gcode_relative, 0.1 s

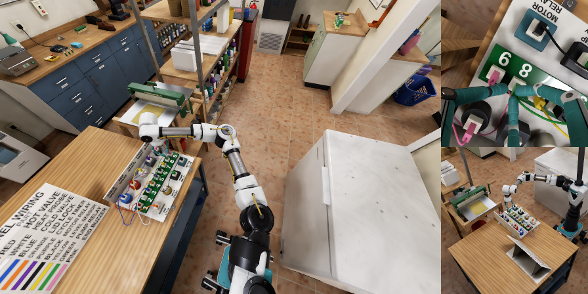R 662 -429 81, 1 2 -100, -1 100 2, 10, tips 0 -17 199, 7 3 198, -8 3 199. Base. Head -71 56. Camera 180 -74 901, 18 -53 -83, -95 -32 0

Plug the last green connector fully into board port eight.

G91 G1 X0.3 Y-0.3 Z-0.7 A0.0 B0.0 C0.0 S11.3
M100 (index) 0.0 1.2 0.9
